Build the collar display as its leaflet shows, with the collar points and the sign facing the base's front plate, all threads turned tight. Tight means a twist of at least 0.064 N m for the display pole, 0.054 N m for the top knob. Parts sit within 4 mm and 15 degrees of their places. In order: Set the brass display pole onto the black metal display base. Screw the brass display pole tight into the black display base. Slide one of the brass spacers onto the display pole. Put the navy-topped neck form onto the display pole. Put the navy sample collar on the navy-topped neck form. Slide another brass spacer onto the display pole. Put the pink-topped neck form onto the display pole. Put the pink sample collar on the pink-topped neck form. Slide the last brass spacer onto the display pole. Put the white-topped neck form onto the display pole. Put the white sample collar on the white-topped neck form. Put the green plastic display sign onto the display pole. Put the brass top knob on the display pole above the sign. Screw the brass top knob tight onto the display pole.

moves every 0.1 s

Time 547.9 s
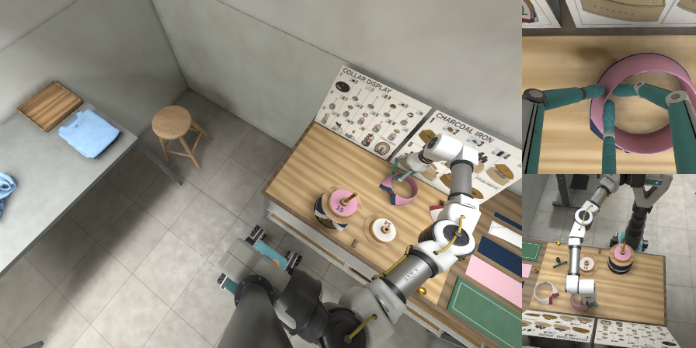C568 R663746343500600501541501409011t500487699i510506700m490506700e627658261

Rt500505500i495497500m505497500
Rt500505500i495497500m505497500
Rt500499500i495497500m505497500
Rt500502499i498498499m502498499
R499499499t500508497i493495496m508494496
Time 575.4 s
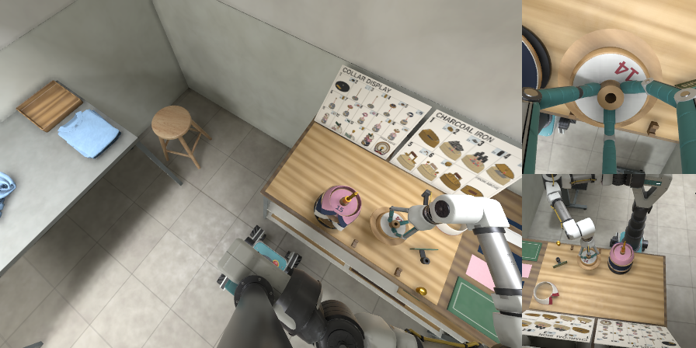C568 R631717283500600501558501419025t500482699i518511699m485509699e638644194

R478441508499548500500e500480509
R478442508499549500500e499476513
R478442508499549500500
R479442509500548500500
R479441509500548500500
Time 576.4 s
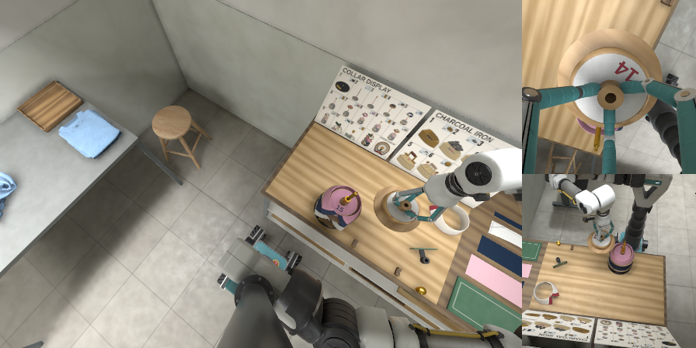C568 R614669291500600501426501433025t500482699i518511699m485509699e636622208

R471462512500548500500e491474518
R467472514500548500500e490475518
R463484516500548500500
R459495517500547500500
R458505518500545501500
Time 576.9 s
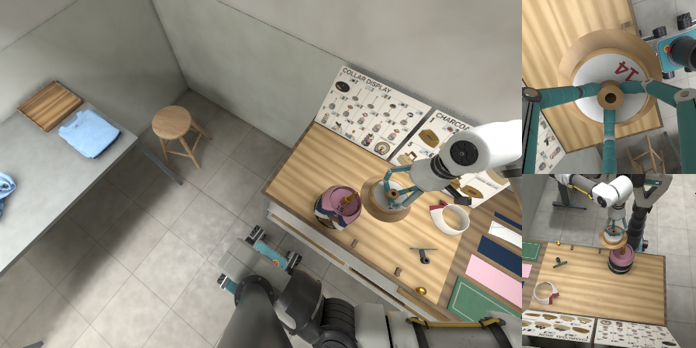C568 R601660297501600500400501491025t500482699i518511699m485509699e631610217

R458512517500542501500
R461515516500537500500
R465514514500532500500e492489517
R474510510500523500500
R485504505501513501500
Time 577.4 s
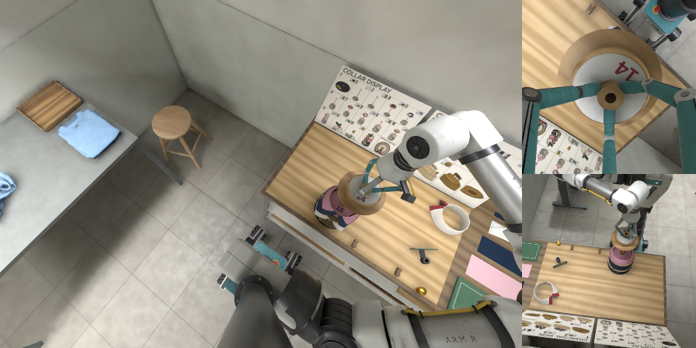C568 R586666304501600499411501545025t500482699i518511699m485509699e627605227

Ri476483490
hold
R499499499500500500500
hold
R498501500
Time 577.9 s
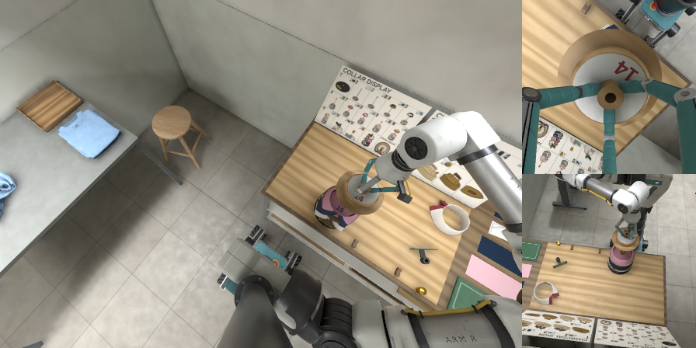C568 R585667304500600500412500547025t500482699i518511699m485509699e627605227

R499506501
R500511501500500501500
R500515501
R499516500
R498515500
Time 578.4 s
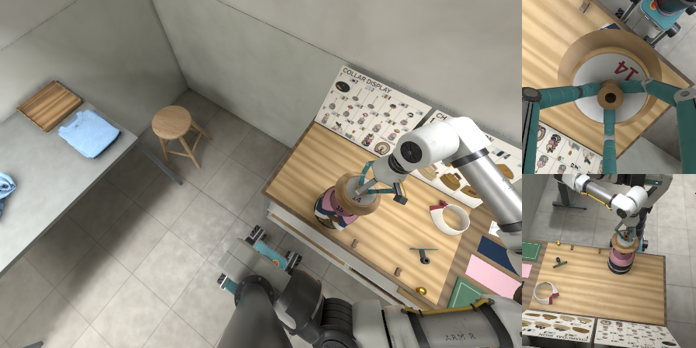C568 R585673304499600500412499547025t500482699i518511699m485509699e628607227

R498517500
R498522500
R499530500
R498536499
R498536500
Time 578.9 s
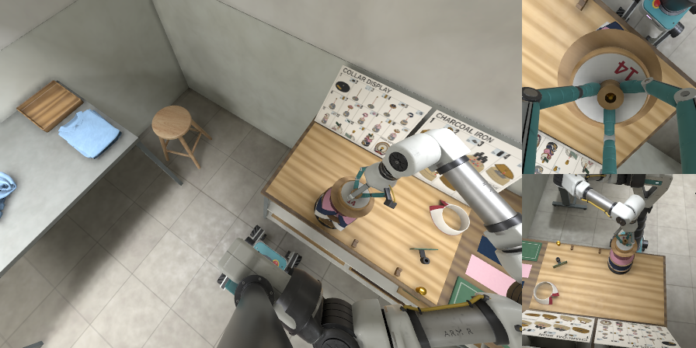C568 R585685304499600500412500547025t500482699i518511699m485509699e631612228

R498529500
R499519500e502506500
Re501502498
R498502499
hold
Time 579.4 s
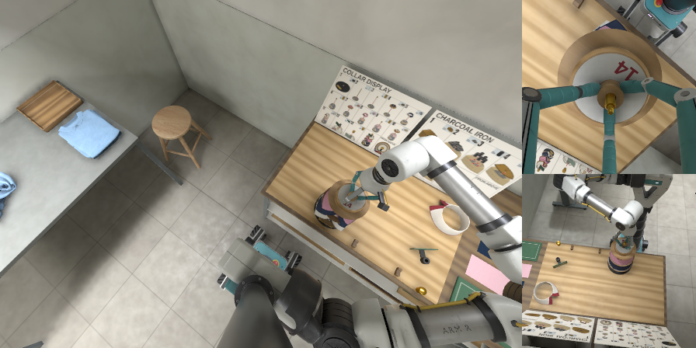C568 R585692304499600500412499547025t500482699i518511699m485509699e632614229

hold
Rt501518494i476484489m522485490
Rt500509498i487492496m511492496
Rt500501500i500500501m501500500
Rt500499500i501500500m499501500
Rt500499500i501501500m499501500
Rt500498499i501501499m499501499
Rt500498500i502501500m498501500
Rt500494500i504502500m494503500
Ri503501500
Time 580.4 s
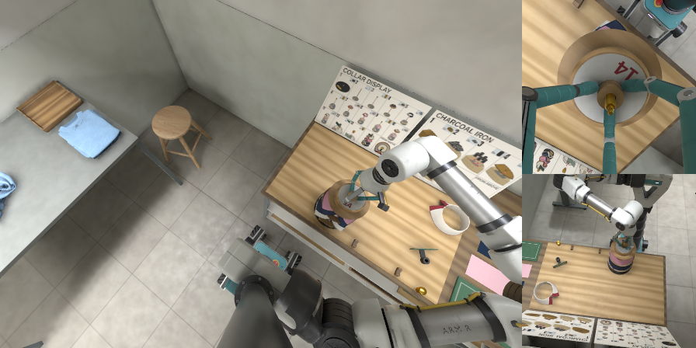C568 R585692304499600500412499547034t500477699i522513700m481512699e632614229

Ri501500500
Rm499500500
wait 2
R498493500
R499482500
R505476496
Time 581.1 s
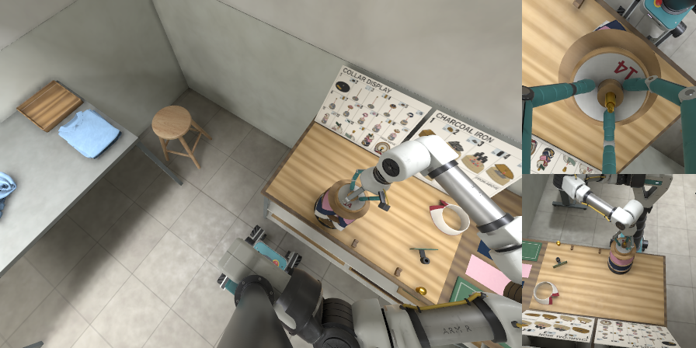C568 R585690304499600500412499547040t500474699i523513700m477513699e631614229

R517477489
R530484483
R539490479499501500500
R545497480499505500500
R549505483500510499500
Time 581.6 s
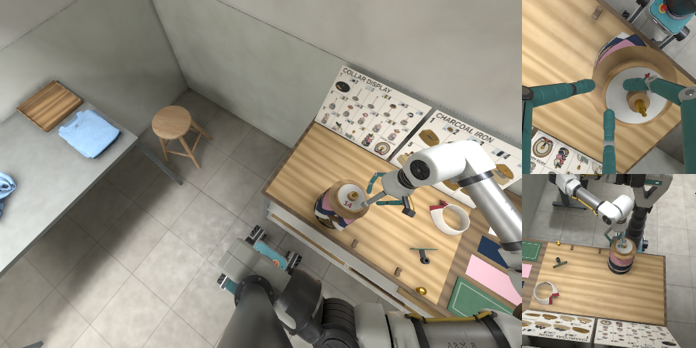C568 R596684299499600500412499548040t500474699i523513700m477513699e634616217

R554513486500515499500e507518467
R557519489500520499500e506518470
R559522490500522499500e505519476
R560524491500523499500e504517479
R560524491500524499500
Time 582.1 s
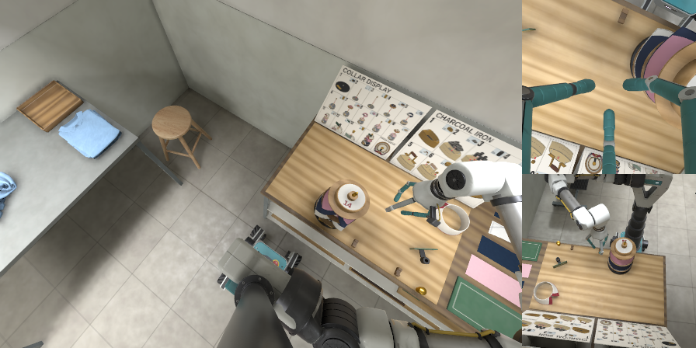C568 R624692293499600500430499571040t500474699i523513700m477513699e636624205

R560525491500524499500
R560524490500524499500
R560524491500523499500
R560524490500523499500
R560524491500524499500
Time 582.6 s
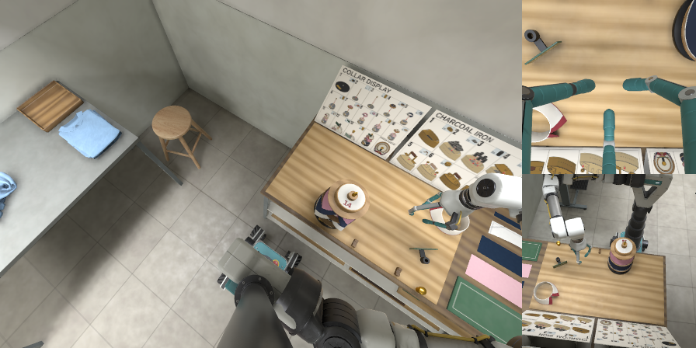C568 R650703289499600500459500591040t500474699i523513700m477513699e637630201

R560524490500524499500
R560523491500524499500e503509509
R560523491500523499500e503507514
R560523491500523499500
R560524491500523498500
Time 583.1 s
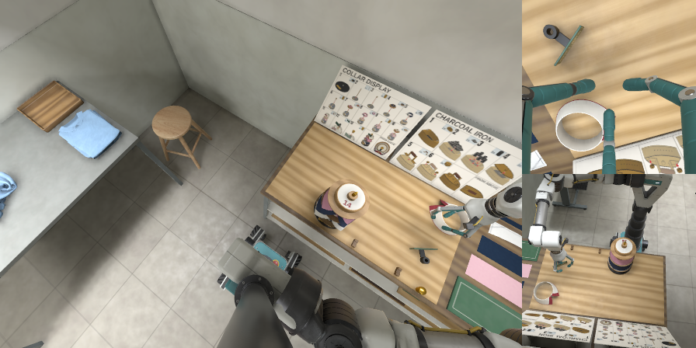C568 R677714285498600500494500600040t500474699i523513700m477513699e638634205

R560524490500524498500
R559523491500523498500
R558522491500523499500
R551520492500520499500
R540516493500516499500
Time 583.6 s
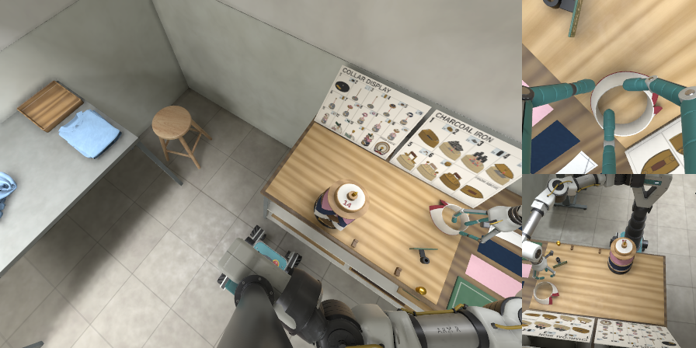C568 R701724281498600500526501597040t500474699i523513700m477513699e639642219

R526510495500511498500
hold
hold
hold
hold
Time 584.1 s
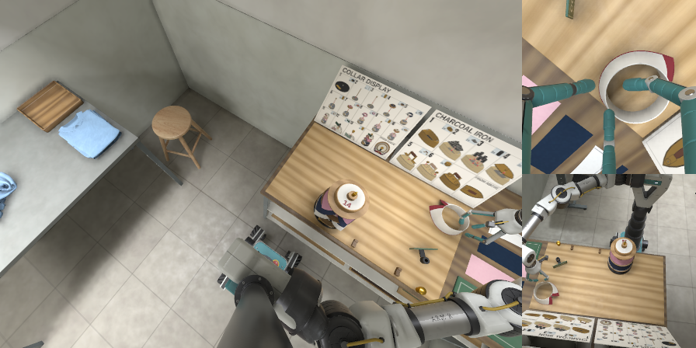C568 R710728279500600500537500593040t500474699i523513700m477513699e639645225

hold
hold
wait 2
R498507499t500501500i498499500m501499500
R498517500t500506499i492495498m508495498
R498528500t500502500i498499500m502499500
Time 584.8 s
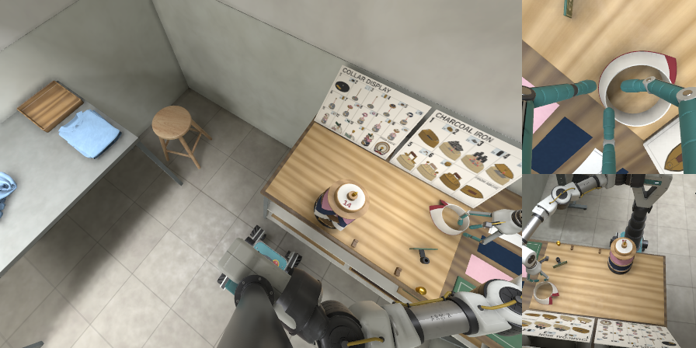C568 R711732280500600500537501593031t500477699i518510699m482511699e639647225

R498532500t500504499i494497499m505497499
R498530500t500499501i502502501m498501501
R498525500m498501501
R497520500
R497516499
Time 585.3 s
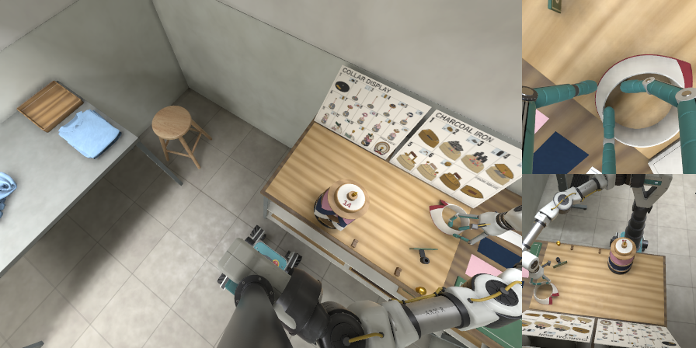C568 R711744280500600499537501593033t500477700i520512700m480512700e639653227

R497510499i501500500
hold
hold
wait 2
Rt500503500i498499500m503498500
Rt500506500i496497500m505497500
